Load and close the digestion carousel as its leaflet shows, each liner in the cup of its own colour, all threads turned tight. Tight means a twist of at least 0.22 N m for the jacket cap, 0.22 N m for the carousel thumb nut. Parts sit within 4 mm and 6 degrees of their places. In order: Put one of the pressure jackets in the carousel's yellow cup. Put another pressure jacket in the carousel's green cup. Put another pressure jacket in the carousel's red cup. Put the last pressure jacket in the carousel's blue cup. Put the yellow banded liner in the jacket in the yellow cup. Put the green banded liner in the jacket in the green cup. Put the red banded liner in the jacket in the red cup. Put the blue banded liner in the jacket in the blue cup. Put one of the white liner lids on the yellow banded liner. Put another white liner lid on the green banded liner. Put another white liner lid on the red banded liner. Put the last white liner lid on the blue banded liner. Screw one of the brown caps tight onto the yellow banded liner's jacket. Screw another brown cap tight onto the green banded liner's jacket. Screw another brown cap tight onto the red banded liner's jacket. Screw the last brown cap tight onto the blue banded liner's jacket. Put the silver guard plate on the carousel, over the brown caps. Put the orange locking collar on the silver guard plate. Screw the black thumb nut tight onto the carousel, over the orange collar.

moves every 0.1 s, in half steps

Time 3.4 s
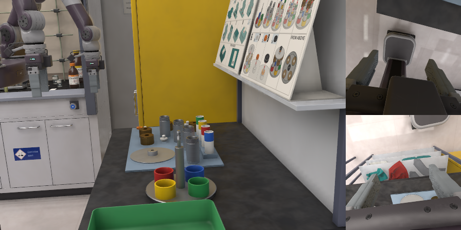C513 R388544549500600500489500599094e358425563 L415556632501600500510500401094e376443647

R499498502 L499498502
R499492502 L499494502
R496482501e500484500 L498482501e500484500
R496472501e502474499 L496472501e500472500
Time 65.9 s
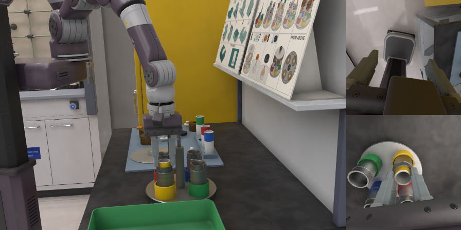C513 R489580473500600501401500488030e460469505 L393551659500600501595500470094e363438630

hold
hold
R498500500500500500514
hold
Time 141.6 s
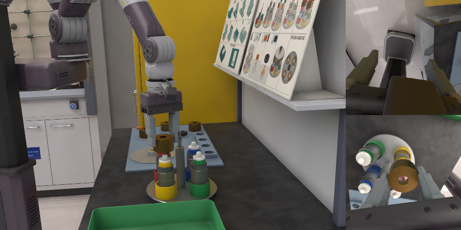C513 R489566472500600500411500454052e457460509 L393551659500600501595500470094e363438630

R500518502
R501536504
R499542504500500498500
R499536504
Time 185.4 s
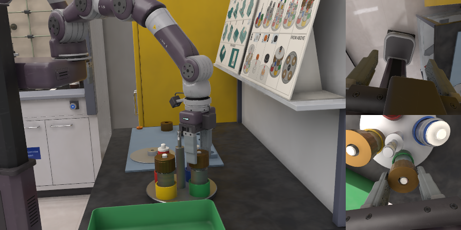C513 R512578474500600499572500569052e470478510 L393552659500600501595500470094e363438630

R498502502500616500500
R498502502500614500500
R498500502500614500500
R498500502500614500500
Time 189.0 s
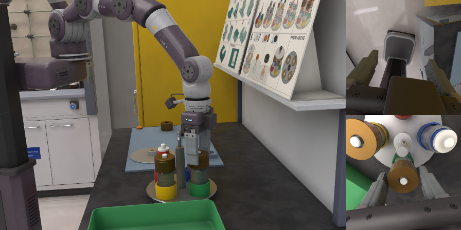C513 R512579474500600500540500591060e470479510 L393551659500600501595500470094e363438630

R498498500500386500500
R498498500500386500500
R498498502500384500500
R498498502500384500500
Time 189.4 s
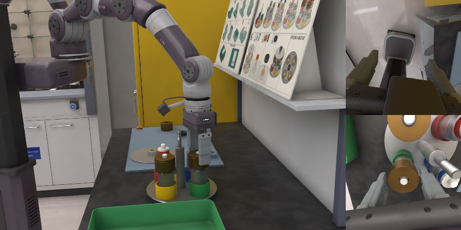C513 R512579474500600500456500590060e470479510 L393551659500600501595500470094e363438630

R498498500500386500500
R498498500500386500500
R498498500500386500500
R498498500500386500500
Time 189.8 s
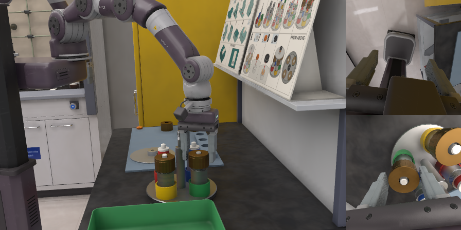C513 R512579474500600500403500526060e470479510 L393551659500600501595500470094e363438630

R498498500502386498500
R498498500502396498500
R496498501500412500460
R496496501500446500460
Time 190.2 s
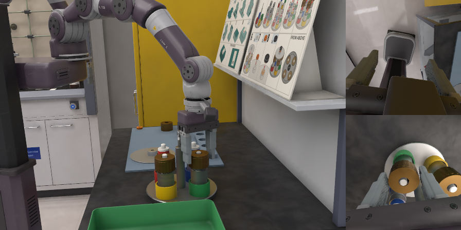C513 R512579474500600500413500451052e470479510 L393551659500600501595500470094e363438630

R498498502500480500490
R498498502500496500490
R498498502500502500490
R498498502500528500500
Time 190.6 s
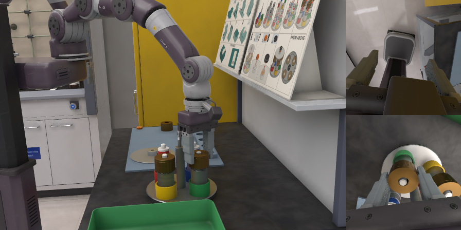C513 R512579474500600500418500443052e470479510 L393551659500600501595500470094e363438630

R498498502500560500500
R498500502500588500500
R498500502500606500500
R498502502500614500500
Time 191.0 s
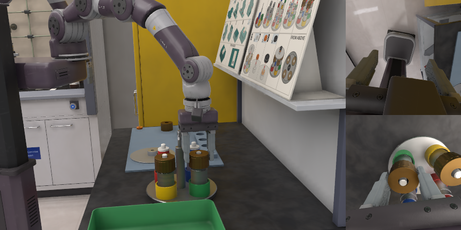C513 R512579474500600500400500500052e470479510 L393551659500600501595500470094e363438630

R498502502500614500500
R498502502500616500500
R500502502500614500500
R500502502500616500500
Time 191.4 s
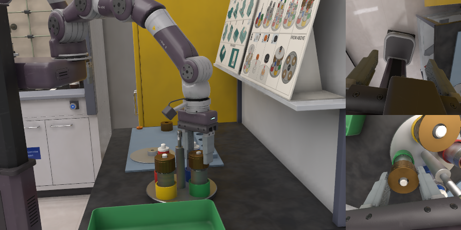C513 R512579474500600500435500576052e470479510 L393551659500600501595500470094e363438630

R500502502500616500500
R500502502500616500500
R500502502500614500500
R500502502500614500500
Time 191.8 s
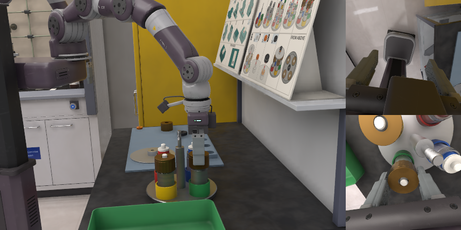C513 R512579474500600500516500599052e470479510 L393552659500600501595500470094e363438630

R500502502500616500500
R500502500500614500500
R498502500500614500500
R498502500500616498500
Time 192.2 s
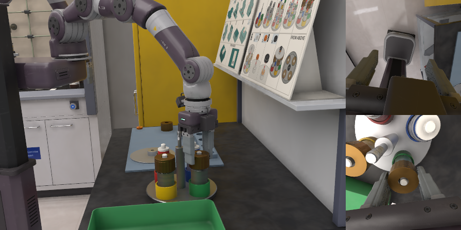C513 R512579474500600500579500561052e470480510 L393552659500600501595500470094e363438630

R498502500500616498500
R500502500500616500500
R500502500500614500500
R498502500500614500500
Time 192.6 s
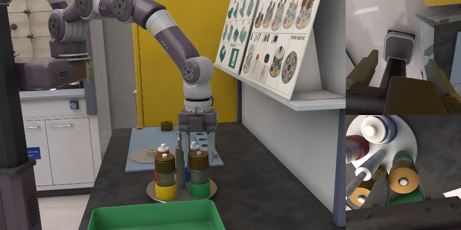C513 R512579474500600500598500479052e470480510 L393552659500600501595500470094e363438630

R498502500500616498500
R498502500500616500500
R498502500500616500500
R498502500500614500500
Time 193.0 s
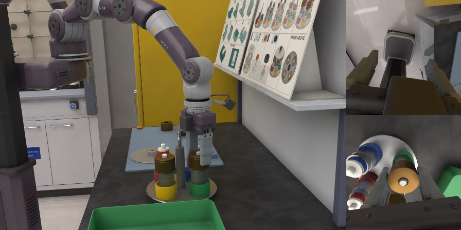C513 R512579474500600500537500407052e470480510 L393552659500600501595500470094e363438630

R498502500500614500500
R498502500500604500500
R498502502500588500500
R498500502500556500500
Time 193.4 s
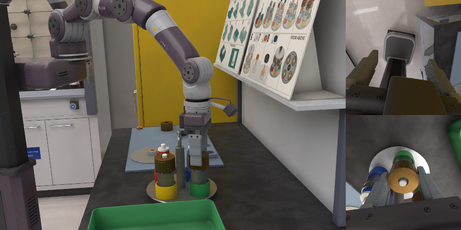C513 R512580474500600500470500405052e470480510 L393552659500600501595500470094e363438630

hold
hold
R498500502500500500510
R498500502500500500508
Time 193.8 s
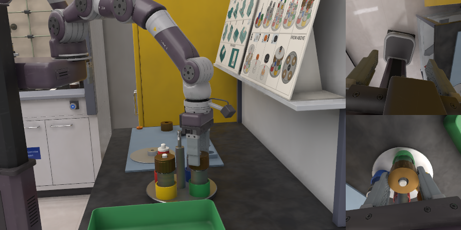C513 R512580474500600500454500411061e470480510 L393551659500600501595500470094e363438630

hold
R498498500
R496498501500498500500
R496496501500472500500
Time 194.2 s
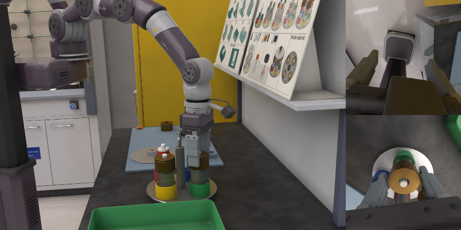C513 R512580475500600500455500411060e470480510 L393551659500600501595500470094e363438630

R498496500500438498500
R498496500500410498500
R498496500500394500500
R498496500500386500500
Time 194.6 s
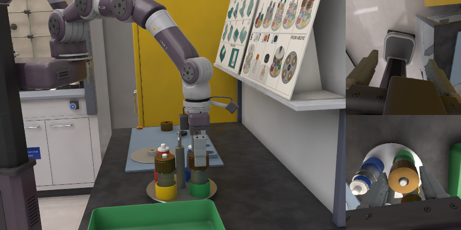C513 R512580475500600500514500401060e470479510 L393551659500600501595500470094e363438630

R498498500500382500500
R498498500500382500500
R498498500502384500500
R498498500502384500500
